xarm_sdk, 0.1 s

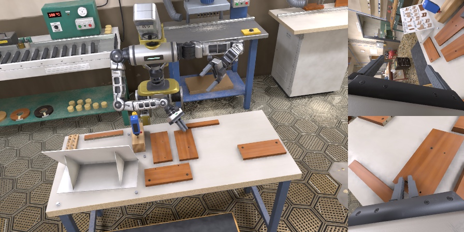R 359 152 39, 47 54 -70, 76 -65 0, 12. L 451 268 420, 58 -73 -36, -20 30 -93, 110. Base. Camera 1700 82 1194, -79 1 -62, 6 100 -7
right.set_servo_cartesian([358.8, 151.6, 39.1, 179.9, -45.3, 49.2])
right.set_gripper_position(89)
left.set_servo_cartesian([450.5, 268.5, 419.8, -111.4, 1.5, -142.0])
left.set_gripper_position(850)
base.move(0.0, 0.0, 0.0)

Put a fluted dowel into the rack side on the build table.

right.set_servo_cartesian([358.9, 151.7, 38.4, 179.7, -45.0, 49.3])
right.set_gripper_position(190)
left.set_servo_cartesian([450.6, 268.5, 419.6, -111.4, 1.5, -142.0])
base.move(0.1, 0.1, 0.0)
